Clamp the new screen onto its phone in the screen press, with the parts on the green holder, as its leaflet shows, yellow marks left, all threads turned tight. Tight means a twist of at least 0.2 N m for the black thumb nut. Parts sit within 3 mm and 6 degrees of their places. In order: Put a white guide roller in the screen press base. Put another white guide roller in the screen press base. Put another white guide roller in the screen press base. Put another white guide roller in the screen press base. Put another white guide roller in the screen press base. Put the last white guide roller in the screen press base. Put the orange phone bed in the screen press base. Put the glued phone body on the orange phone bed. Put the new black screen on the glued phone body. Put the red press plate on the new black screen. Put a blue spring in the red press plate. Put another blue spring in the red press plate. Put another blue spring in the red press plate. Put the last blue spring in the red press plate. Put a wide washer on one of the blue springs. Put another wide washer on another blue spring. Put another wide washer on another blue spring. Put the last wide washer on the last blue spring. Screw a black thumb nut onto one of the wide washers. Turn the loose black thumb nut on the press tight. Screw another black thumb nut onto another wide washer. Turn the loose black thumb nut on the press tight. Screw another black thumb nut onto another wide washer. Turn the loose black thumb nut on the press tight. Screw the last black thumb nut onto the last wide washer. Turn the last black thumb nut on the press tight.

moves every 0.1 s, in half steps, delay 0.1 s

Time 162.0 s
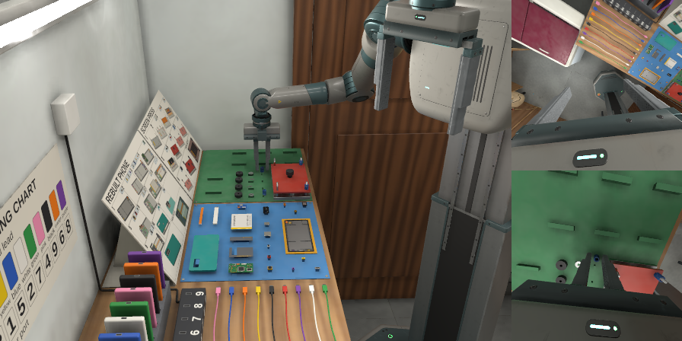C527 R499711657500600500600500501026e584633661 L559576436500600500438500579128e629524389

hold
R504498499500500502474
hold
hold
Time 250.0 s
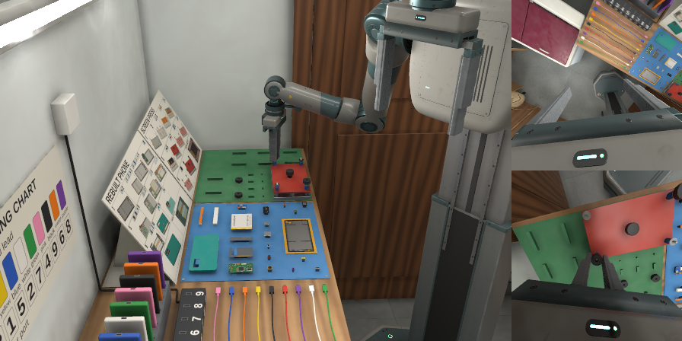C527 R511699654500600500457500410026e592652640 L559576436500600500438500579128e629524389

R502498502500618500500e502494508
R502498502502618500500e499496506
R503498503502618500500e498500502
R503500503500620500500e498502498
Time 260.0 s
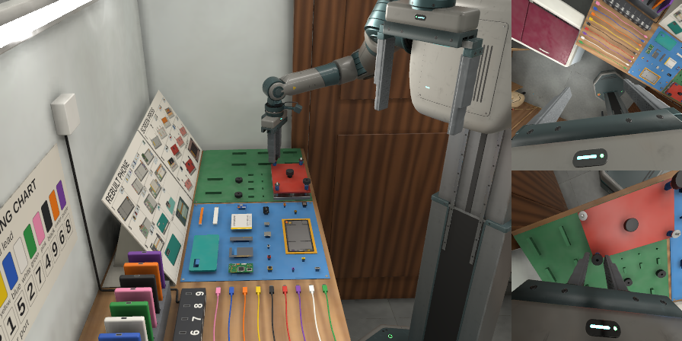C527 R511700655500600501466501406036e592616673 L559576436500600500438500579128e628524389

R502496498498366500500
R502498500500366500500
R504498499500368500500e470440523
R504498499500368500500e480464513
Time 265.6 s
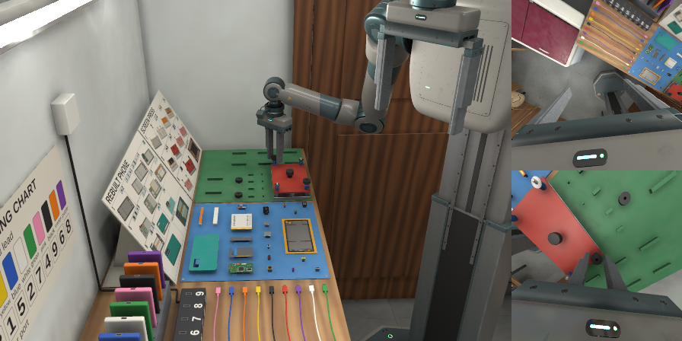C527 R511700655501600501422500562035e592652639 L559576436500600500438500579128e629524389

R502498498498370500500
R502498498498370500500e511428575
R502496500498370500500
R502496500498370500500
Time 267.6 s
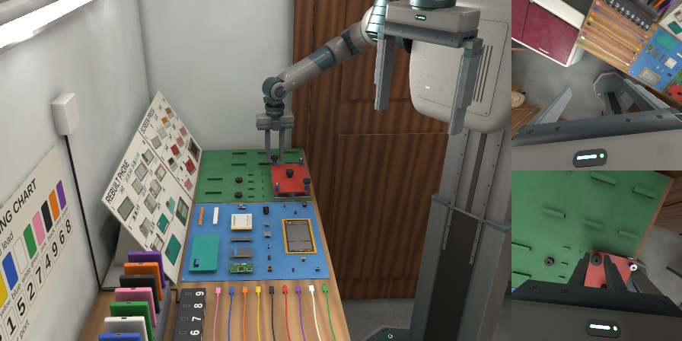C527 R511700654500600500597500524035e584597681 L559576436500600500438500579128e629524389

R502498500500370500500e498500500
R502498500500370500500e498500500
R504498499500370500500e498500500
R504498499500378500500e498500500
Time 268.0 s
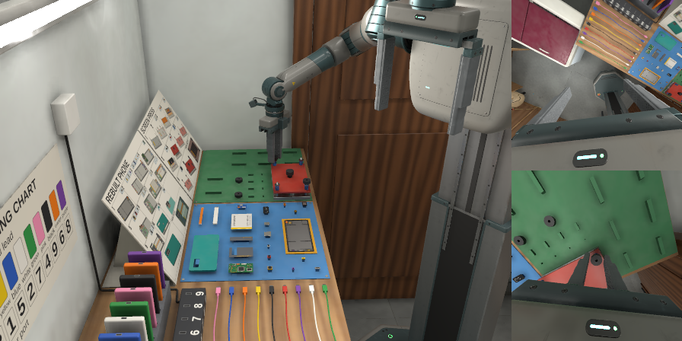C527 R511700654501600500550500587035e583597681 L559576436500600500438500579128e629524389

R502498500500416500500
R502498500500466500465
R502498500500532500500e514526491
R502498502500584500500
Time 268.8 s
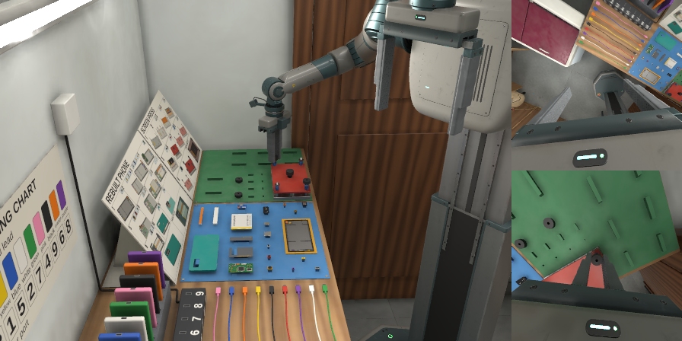C527 R511700654501600499570500572026e588607677 L559576436500600500438500579128e629524389

R502498502500630500500e527578455
R502498502500628500500
R502498502502628500500e521580446
R502498502502628500500
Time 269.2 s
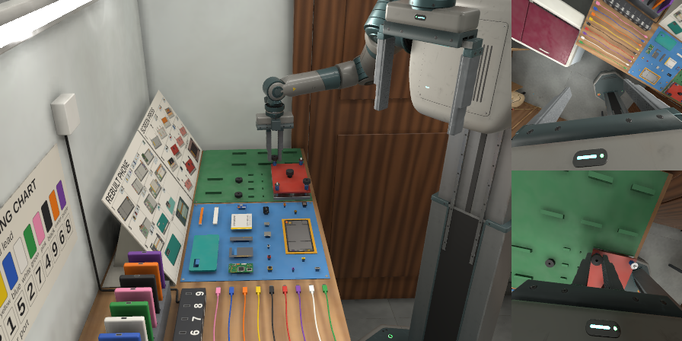C527 R511700654500600499600500500026e594620670 L559576436500600500438500579128e629524389

R502498502500628500500e511580438
R502498502500628500500
R504498501500628502500e502580428
R504498501500628502500
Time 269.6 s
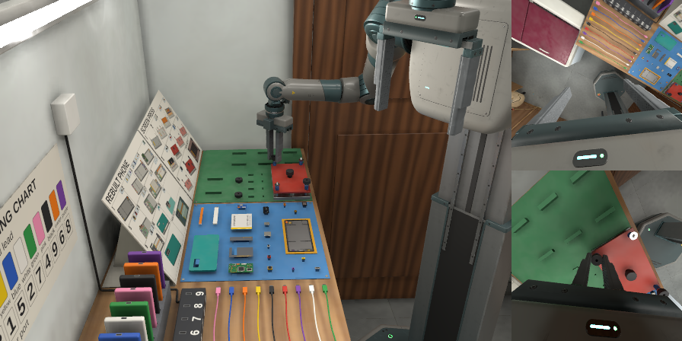C527 R511700654500600499569500428026e596634659 L559576436500600500438500579128e629524389

R504498501500628500500e489576416
R504498501500628500500
R504498501500628500500e481552437
R504498501500624500500e488526466
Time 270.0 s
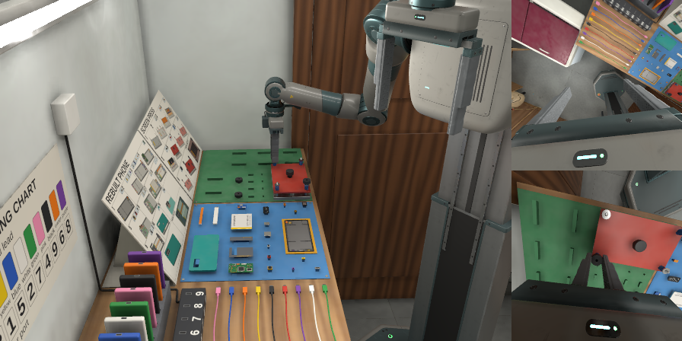C527 R511700654499600500487500401026e594650642 L559576436500600500438500579128e629524389

R504498501500622500500e493510487
R504498501500622500500e498500500
R504498501500622500500e500494508
R504498501500622500500e500494508
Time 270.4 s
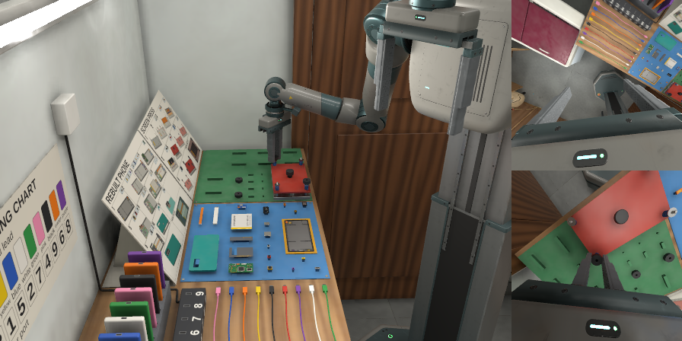C527 R511700654499600500428500431026e593651640 L559576436500600500438500579128e629524389

R504498501500622500500e497496505
R504498501500622500500e497498503
R504498501500622500500e496500501
R504500501500622500500e496500501
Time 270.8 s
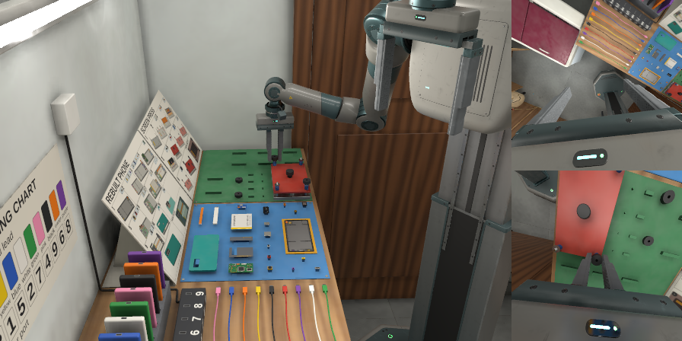C527 R511700654500600501400500509026e593651641 L559576436500600500438500579128e629524389

R504500501500624500500e496500501
R504500501500624500500e496500501
R504500501500604500500e495504495
R504500499500564500500
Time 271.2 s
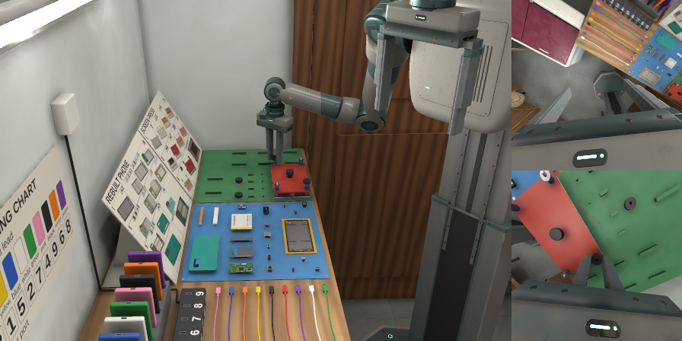C527 R511700655500600501432500573027e593651641 L559576436500600500438500579128e629524389

R502498498498528500500
hold
hold
hold
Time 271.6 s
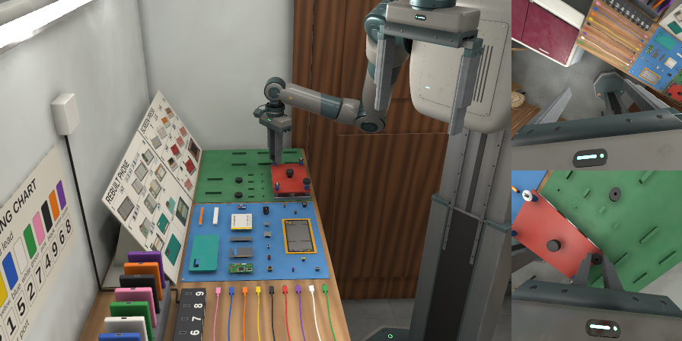C527 R511700655500600500441500581025e593652640 L559576436500600500439500579128e628524389

R502498500500522500500e500494508
R502498498500546500500e502488516
R502498500500562500500e500492510
R502498500500562500500
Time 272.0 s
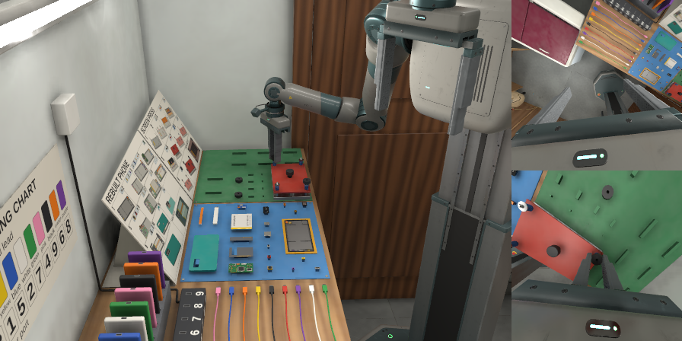C527 R511700654501600500456500590025e593651641 L559576436500600500438500579128e628524389

R502498500500546500500
hold
hold
hold
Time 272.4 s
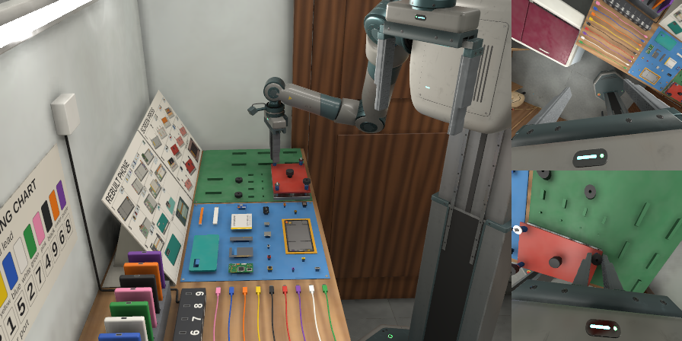C527 R511700654501600500477500597024e592652640 L559576436500600500438500579128e629524389

R502498500500504500512
hold
hold
hold
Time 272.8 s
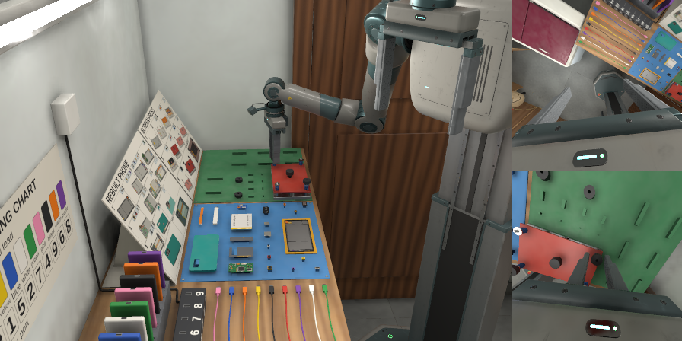C527 R511700654501600500479500598036e592652640 L559576436500600500438500579128e628524389

R502496502500500500500
R502478502500492500500e500488516
R498454500500484502503e499472539
R479432488500472502500e482450566
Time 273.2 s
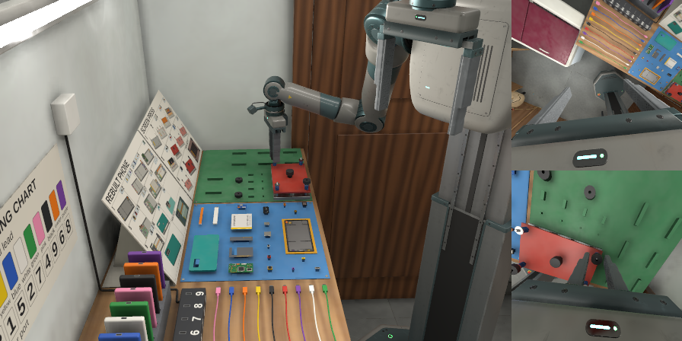C527 R511698654501600500477500597038e592652640 L559576436500600500438500579128e629524389

R455426473500462500500e454440576
R429446457498456498500e423452559
R408476449498456498500e404454546
R399506443498456500500e399458535
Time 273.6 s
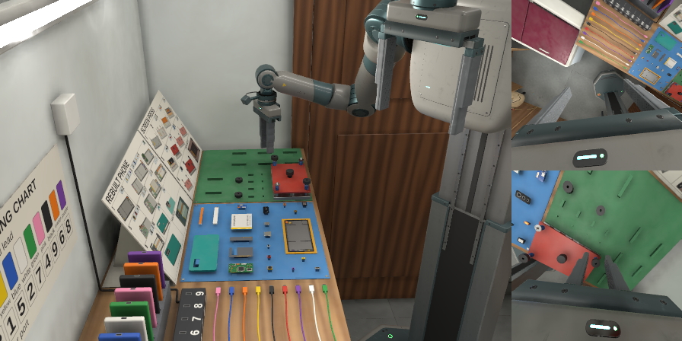C527 R502688649501600500455500589039e585643652 L560576436500600500438500579128e629524389

R399526445500456502500e402466522
R413548450498456502500
R427562459498456502500
R453566472498464502500
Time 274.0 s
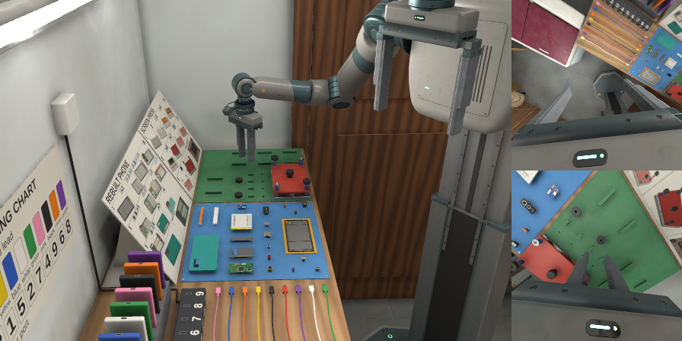C527 R484694640501600500432500574039e568637656 L559576436500600500438500579128e629524389

R474562483500472502500
R490548492500484502500
R497534497
hold
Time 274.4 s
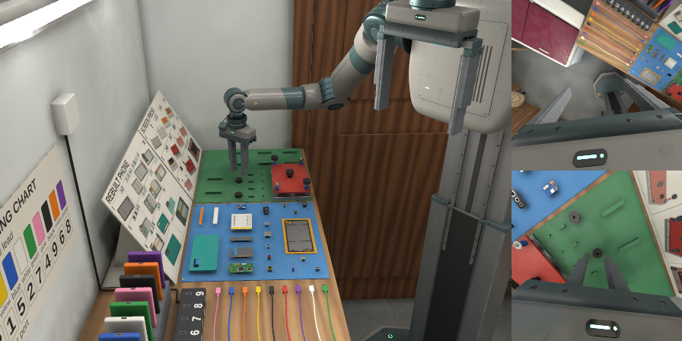C527 R479704637501600501421500562039e561637655 L559576436500600500438500579128e629524389

R502506500
hold
hold
hold
R502514500
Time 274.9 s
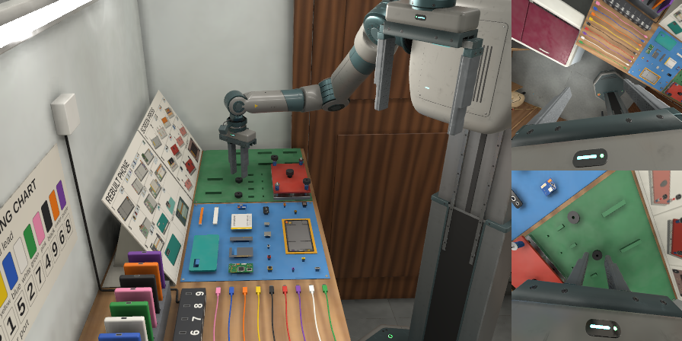C527 R479706637501600501421500562039e562638654 L559576436500600500438500579128e629524389

R500532500498500500500
R500538500
R502530502
R502516502500500502500
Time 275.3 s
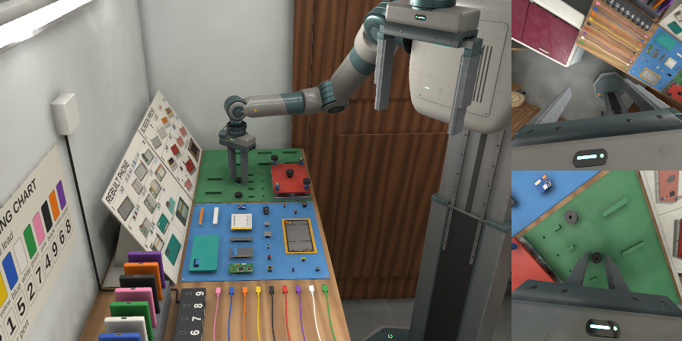C527 R478711637501600500421501562039e561639653 L559576436500600500438500579128e629524389

hold
hold
R504498499500500500461
hold
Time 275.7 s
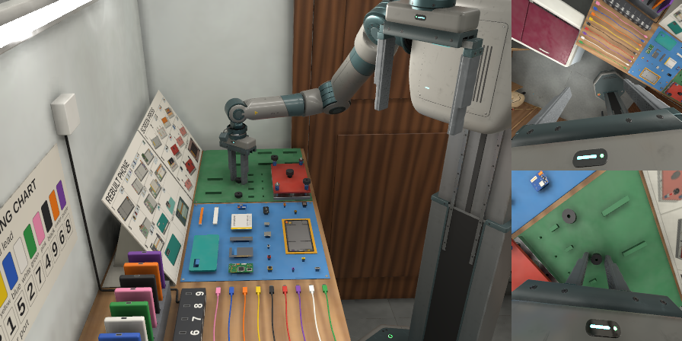C527 R478713637500600500421500562039e562640652 L559576436500600500438500579128e629524389

R502498500
hold
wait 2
R502476500
R504450499500498502500
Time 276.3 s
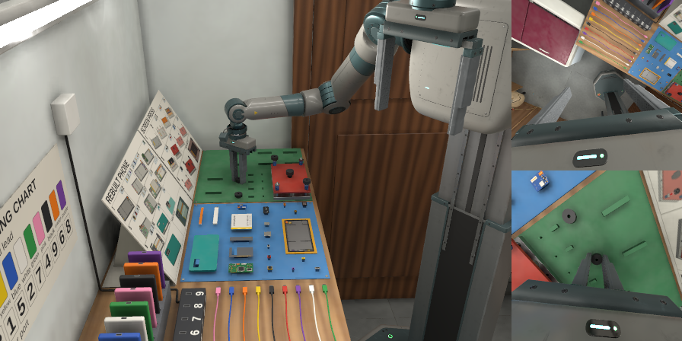C527 R478713637500600500421500562026e562640652 L559576436500600500438500579128e629524389

R511416502500484502500
R526400506500470500500
R555408518500460498500
R588428527500458498500
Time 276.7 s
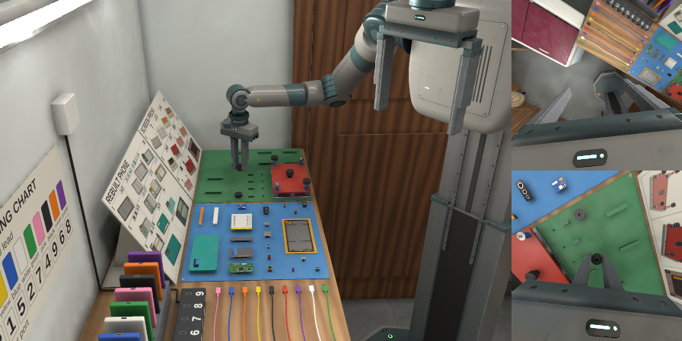C527 R480699638499600500415499552026e563635657 L559576436500600500438500579128e629524389

R610448534500456498500
R619458536500456498500
R621466538500456498500
R624474540500458498500
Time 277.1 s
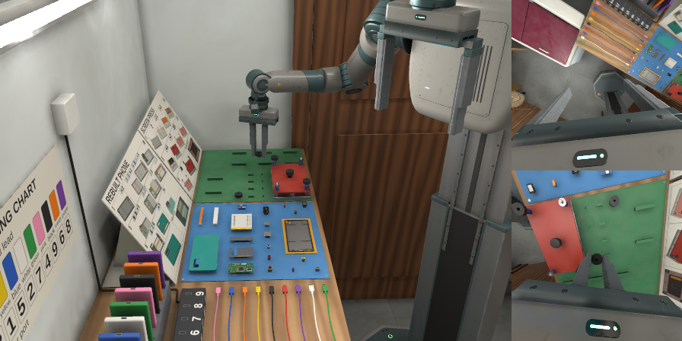C527 R499689644500600500404500527026e579627666 L559576436500600500438500579128e629524389

R624480540500458500500
R624488540500456500500e631476497
R620502538500456500500e629502471
R610516534500458498500e618516459
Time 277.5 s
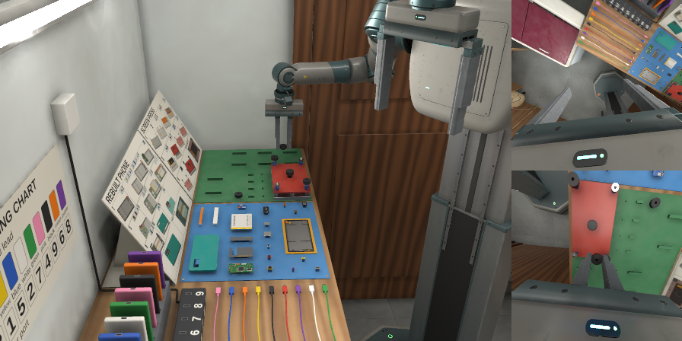C527 R521686651499600500400499500026e601619670 L559576436500600500438500579128e629524389

R584534526502458498500e587520460
R555546516502460500500e555524463
R527544508500472500500e527522473
R511534502500486500500e511516483
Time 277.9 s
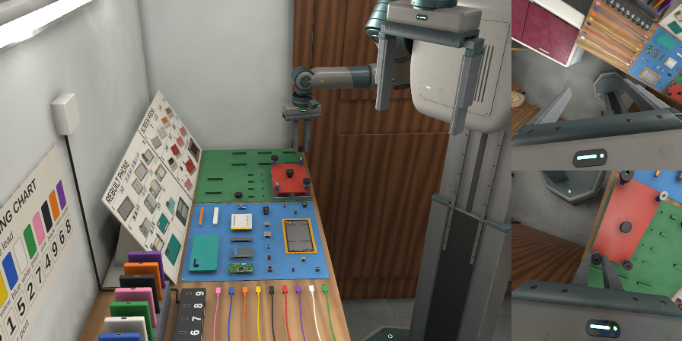C527 R535693655500600500403500475026e619622662 L560576436500600500438500579128e628524389

R504518501
hold
hold
hold
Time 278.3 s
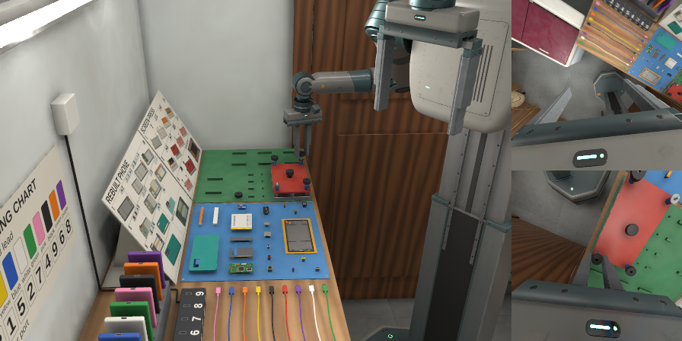C527 R535696655500600500404500472026e620624660 L559576436500600500438500579128e628524389

hold
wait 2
R500498502
R500500502
hold
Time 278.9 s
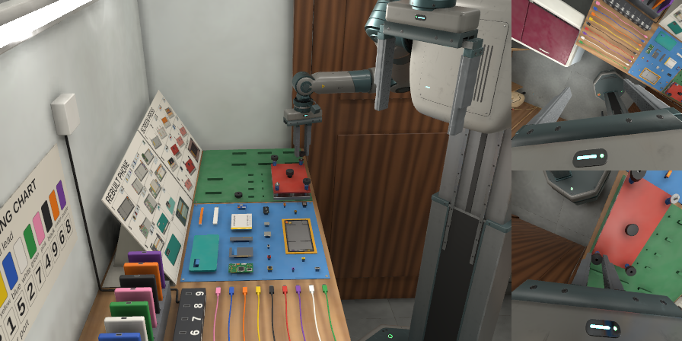C527 R535696655500600500404500472026e620624660 L559576436500600500438500579128e628524389

hold
hold
R502502500
R502504500
R502508500
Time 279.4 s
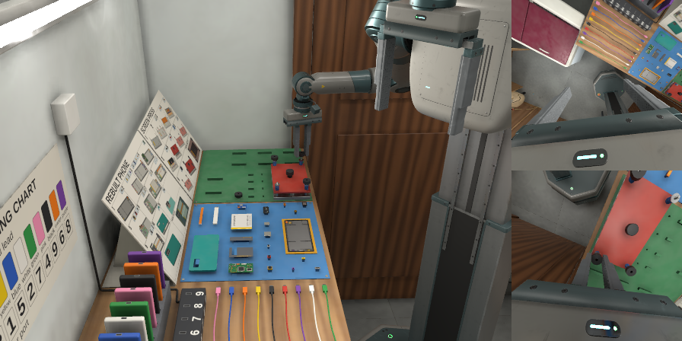C527 R535696655500600500404500472026e620625660 L559576436500600500438500579128e628524389

R502508500
R502508500
R502508500
hold
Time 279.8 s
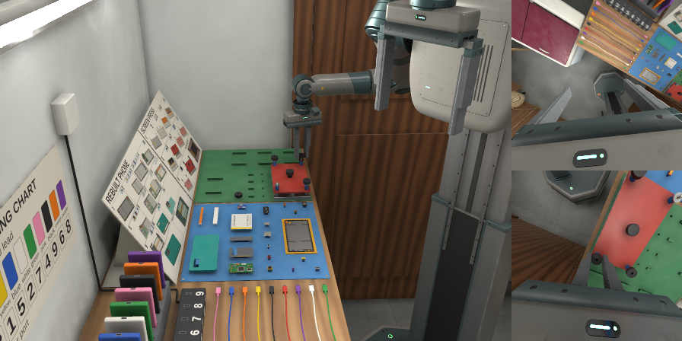C527 R535698655500600500404500472026e620625659 L559576436500600500438500579128e628524389

hold
R502500502500536500505
R502500502500574500500
R502502502500600500500
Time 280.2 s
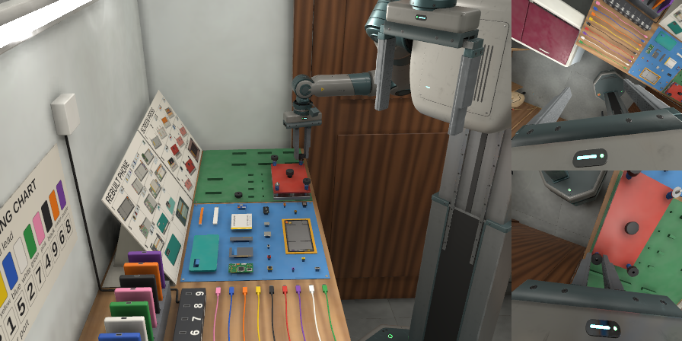C527 R535698655500600500401500483026e620627658 L559576436500600500438500579128e628524389

R502502502500608502500
R502502500500608500500e494562440
R502502500500610500500e493540461
R502502500500610500500e496520480
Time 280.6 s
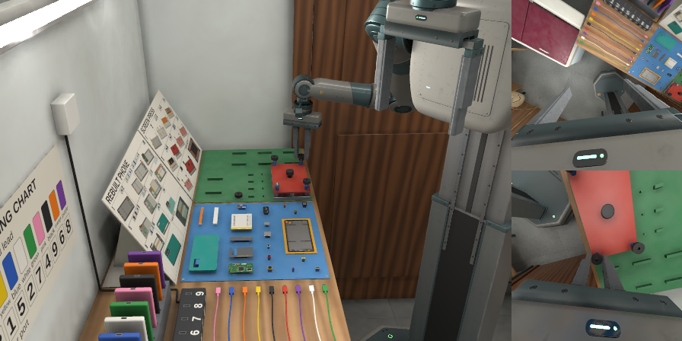C527 R535698655500600500411500546026e620638648 L559576436500600500438500579128e628524389

R500502502500608500500
R500502502500608500500
R500502502500602500500
R500502502500572500500
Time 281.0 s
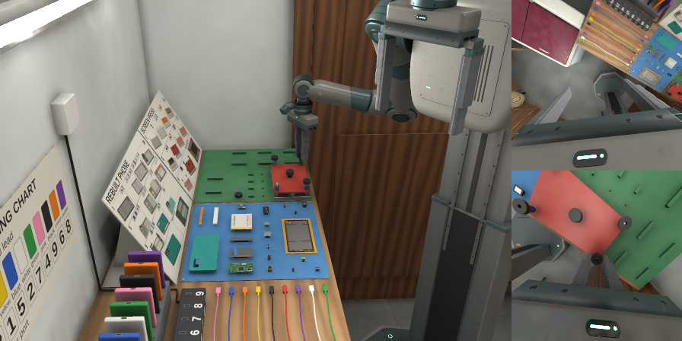C527 R535699655500600500459500591026e618644642 L559576436500600500438500579128e628524389

hold
R500502502500512502500
hold
hold
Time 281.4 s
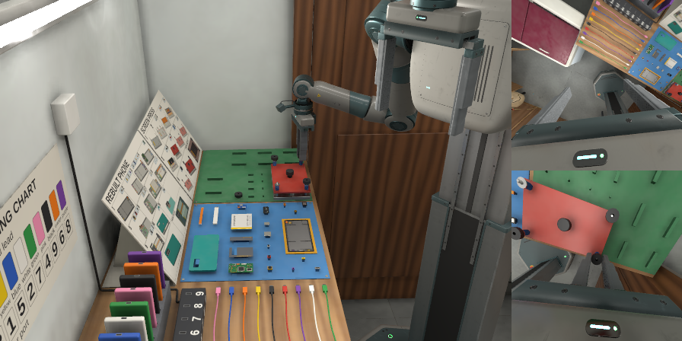C527 R535699655500600500481500598026e616649636 L559576436500600500438500579128e628524389

R500502502500454500510
R500500502500408500509
R500500502500376500500
R502498502500368500500
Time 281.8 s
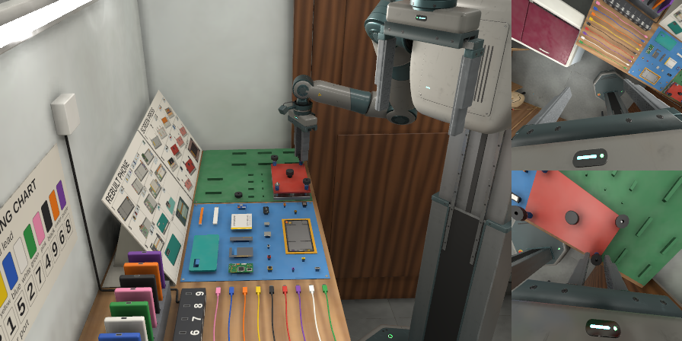C527 R535699655500600500450500586035e617645640 L559576436500600500438500579128e628524389

R502498500498366500500e512408588
R504498499498366500500
R502498500498368502500
R502498500498368502500
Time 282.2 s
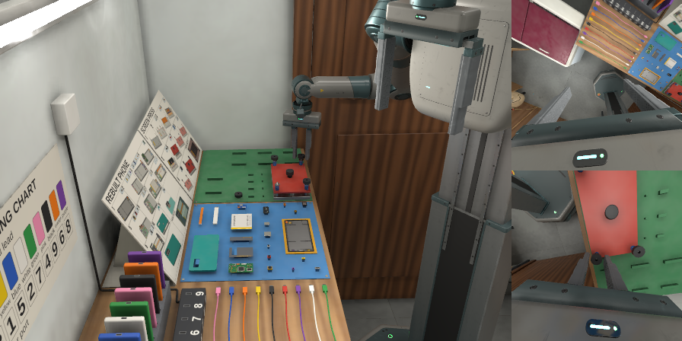C527 R535699655501600500402501521035e620629656 L559576436500600500438500579128e628524389

R502496500498366502500
R502496500500366500500
R502498500500366500500
R502498500498368500500e474436541
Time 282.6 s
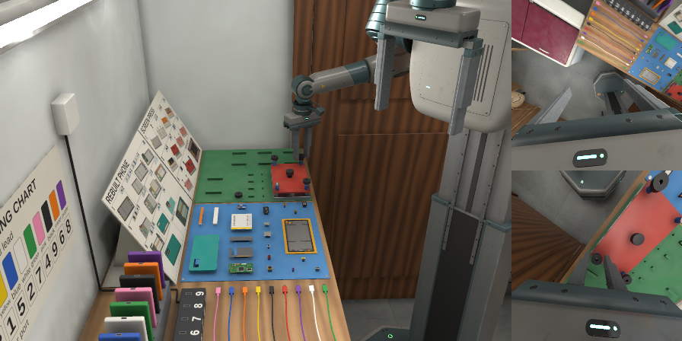C527 R535699655500600501419501441035e617613668 L559576436500600500438500579128e628524389

R504498499498368500500e488466521
R502498500498368500500e499490506
R504498499500366500500e500500500
R504498501500366500500e500500500
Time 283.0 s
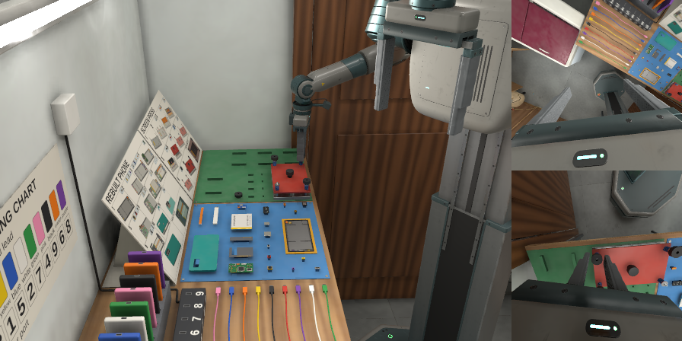C527 R535699655500600500488500401035e614605674 L559576436500600500438500579128e628524389

R504498501500366500500e502500500
R502498502500366500500e502500500
R502498500500366500500e500500500
R502498500500366500500e500502500
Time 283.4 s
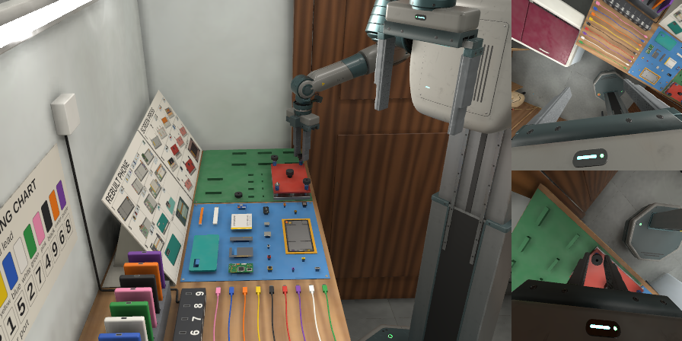C527 R535699655500600500566500425035e614605674 L559576436500600500438500579128e628524389

R502498500500366500500e500502500
R502498500500366500500e500502500
R502498502500366500500e500500500
R502498502500366500500e500500500
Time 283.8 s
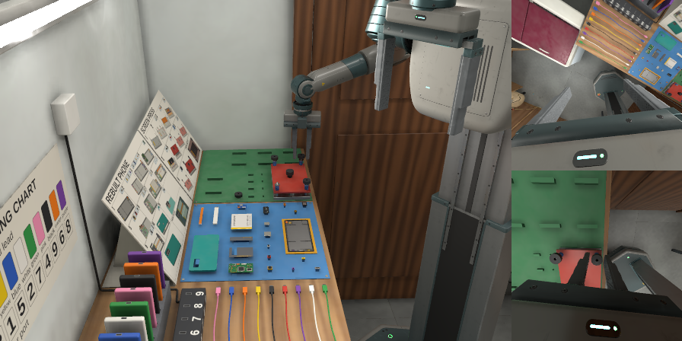C527 R535699655500600500600500499035e614605674 L559576436500600500438500579128e628524389

R502498502500366500500e500500500
R502498500500374500500e500500500
R502498500500414500500e500500500
R502498500500464500486
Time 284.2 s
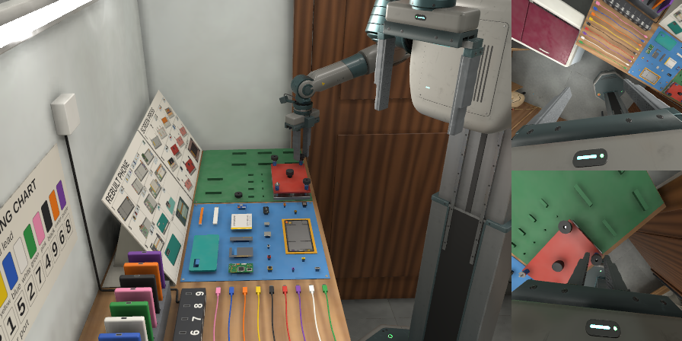C527 R535699655500600500571500571035e614605674 L559576436500600500438500579128e628524389

R502498500500534500500
R504498501500588500500e524564460
R502498500500622500500
R502498500500632500500
